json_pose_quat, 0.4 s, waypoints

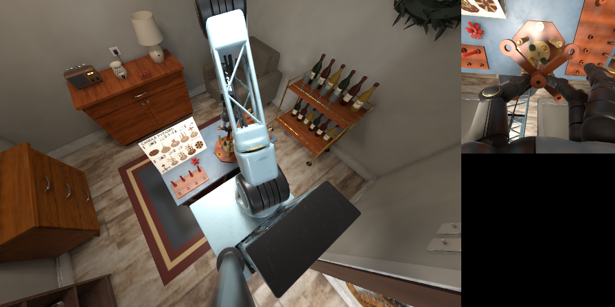R 558 -214 306, -1 0 -100, 5 -100 0, 25, tips 0 -25 175, 30 95 176, 0 24 177, -30 95 176. Camera -6 166 1150, 40 -28 -87, -57 -82 0
{"arm": {"position": [0.558, -0.214, 0.306], "rotation": [0.001, -1.000, -0.024, 0.004], "gripper": 0.025, "thumb": [0.000, -0.025, 0.175], "index": [0.030, 0.095, 0.176], "middle": [0.000, 0.024, 0.177], "ring": [-0.030, 0.095, 0.176]}}

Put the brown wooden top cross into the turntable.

{"arm": {"position": [0.558, -0.215, 0.297], "gripper": 0.010, "thumb": [0.000, 0.001, 0.164], "middle": [0.000, -0.016, 0.158]}}
